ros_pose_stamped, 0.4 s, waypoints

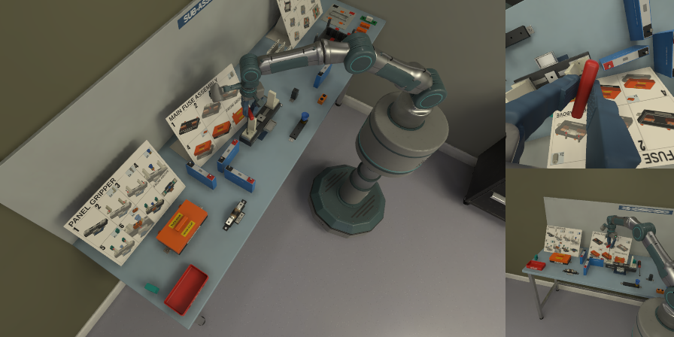R 474 591 265, 0 1 -100, 35 94 1, 17. Base. Camera -131 1174 1334, 32 -35 -88, -66 -75 6
pose: {position: {x: 0.4737, y: 0.5911, z: 0.2649}, orientation: {x: 0.176, y: 0.984, z: 0.005, w: 0.001}}
gripper: {position: 0.0167}
base: {forward: 0.0000, left: 0.0000, turn_left: 0.000}

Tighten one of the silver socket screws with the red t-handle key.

pose: {position: {x: 0.4672, y: 0.5917, z: 0.2693}, orientation: {x: -0.118, y: 0.993, z: 0.003, w: 0.002}}
gripper: {position: 0.0000}
base: {forward: 0.0000, left: -0.0001, turn_left: 0.000}
